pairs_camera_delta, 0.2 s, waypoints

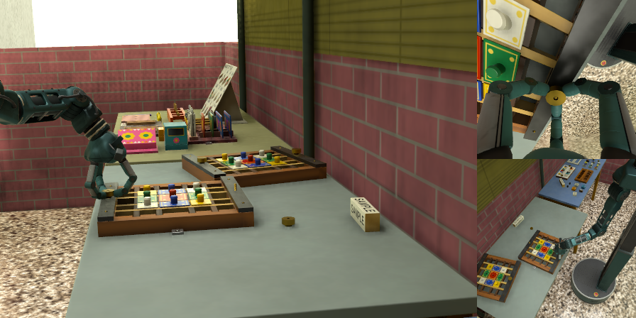R -316 94 1651, 3 98 19, -100 3 -2, 23, tips 0 -21 136, 16 9 135, -17 10 136. Base. Camera 438, -3 -98 -19

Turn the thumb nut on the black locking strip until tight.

position x=+0 y=-1 z=-2 rotation rx=+0.3 ry=+25.1 rz=+4.5 grip=-15 thumb thumb_x=+0 thumb_y=+13 thumb_z=-8 index index_x=-17 index_y=-9 index_z=-13 middle middle_x=+16 middle_y=-10 middle_z=-13 | base forward=+0 left=+0 turn_left=+0.0
